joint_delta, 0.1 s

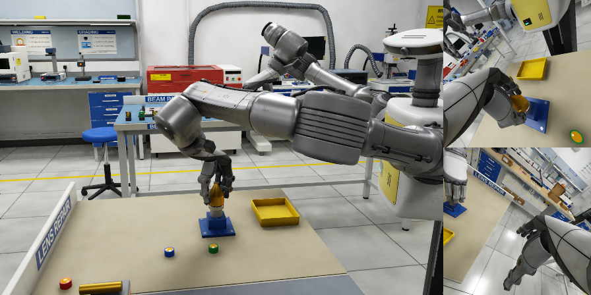R joints 100 61 -56 113 -94 90 -118, 509 -82 1043, 0 0 -100, 97 24 0, 104, tips 9 -10 133, 25 112 135, 7 113 135, -11 113 131. L joints 95 72 -83 97 143 -80 -78, 570 250 909, 0 -1 -100, 47 88 0, 41, tips 14 -22 134, 25 -80 136, 7 -79 135, -11 -80 131. Torso joints 524. Camera 396 1100 1282, 18 -94 -28, -98 -18 0

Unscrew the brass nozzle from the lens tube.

L500505499504499510513497t501498501i500504500m500503500r500503500
